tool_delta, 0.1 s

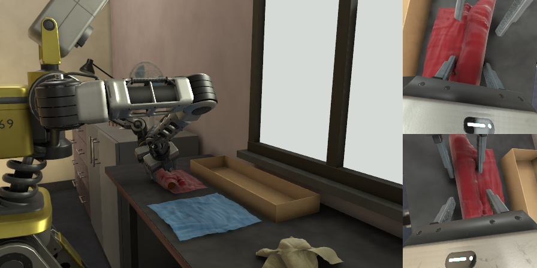R -129 354 1151, 4 75 66, 81 -41 42, 72. L -155 382 1229, 45 79 -41, -86 26 -44, 65. Base. Camera 414, 0 18 98, 100 -1 0

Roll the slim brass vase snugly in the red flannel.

R498501510505500503500 L500501506500500500490 B500500500
